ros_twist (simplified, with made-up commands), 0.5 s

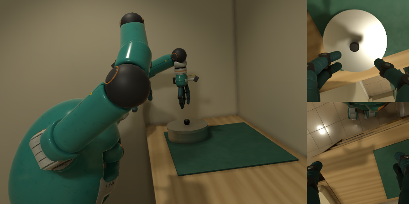R 299 -54 312, 0 0 -100, 0 100 0, 126, tips 0 -75 146, 12 74 147, -12 74 147. L 374 417 189, 2 2 -100, -13 -99 -2, 59, tips 0 39 145, 12 -37 147, -12 -37 146. Base. Camera 531 -819 476, -24 95 -21, 97 22 -10

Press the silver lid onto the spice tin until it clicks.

right_twist: {linear: {x: 0.000, y: 0.000, z: 0.000}, angular: {x: 0.00, y: 0.00, z: 0.00}}
right_gripper: {position: 0.126}
right_thumb: {thumb_x: 0.000, thumb_y: 0.000, thumb_z: 0.000}
right_index: {index_x: 0.000, index_y: 0.000, index_z: 0.000}
right_middle: {middle_x: 0.000, middle_y: 0.000, middle_z: 0.000}
left_twist: {linear: {x: -0.002, y: -0.007, z: 0.024}, angular: {x: 0.00, y: 0.00, z: 0.00}}
left_gripper: {position: 0.060}
left_thumb: {thumb_x: 0.000, thumb_y: 0.000, thumb_z: 0.000}
left_index: {index_x: 0.000, index_y: 0.000, index_z: 0.000}
left_middle: {middle_x: 0.000, middle_y: 0.000, middle_z: 0.000}
cmd_vel: {linear: {x: 0.000, y: 0.000}, angular: {z: 0.000}}
